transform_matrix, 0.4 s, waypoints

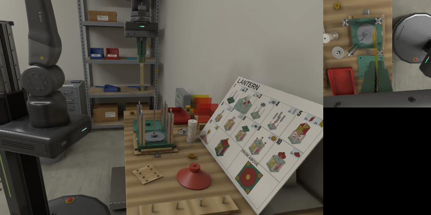R 440 48 330, 3 -4 -100, -89 -45 0, 2. Base. Camera 688 -660 406, -22 92 -32, 97 24 3
matrix: 0.453 -0.891 0.025 0.440 -0.890 -0.453 -0.043 0.048 0.050 -0.003 -0.999 0.330; gripper: 0.002
base: 0.000 0.000 0.000

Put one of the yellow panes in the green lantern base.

matrix: 0.419 -0.908 0.021 0.436 -0.907 -0.419 -0.049 0.041 0.054 0.002 -0.999 0.269; gripper: 0.000
